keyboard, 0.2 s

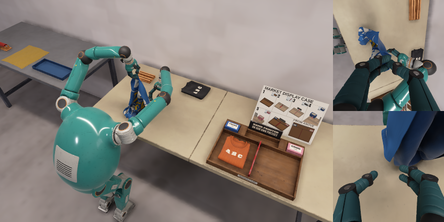R -98 1246 1352, -33 85 -42, -87 -10 49, 47, tips 0 -33 145, 12 31 146, -12 31 146. L -214 992 1330, 16 94 30, 61 -34 72, 0, tips 0 4 143, 12 -3 145, -12 -6 146. Base. Camera 2176, -1 71 71, 100 1 0

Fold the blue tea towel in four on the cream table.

R> a8 f2 s12 x5 thumb 0 4 -1 index 0 -3 0 middle 0 -3 0
